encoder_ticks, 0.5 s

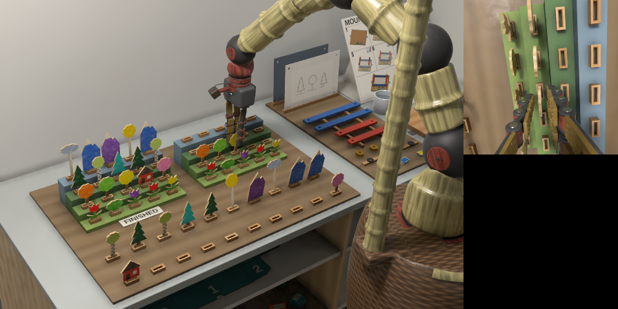R joints -29 30 27 79 0 44 103, 598 315 100, 0 0 -100, 96 27 0, 20. Torso joints 257. Base. Camera -1031 849 1155, 80 -26 -55, -28 -96 4
1719,2391,2354,2941,2051,2548,3220,20,257,0,0,2048

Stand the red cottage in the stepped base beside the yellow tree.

1714,2365,2338,2945,2050,2589,3225,29,257,0,0,2048
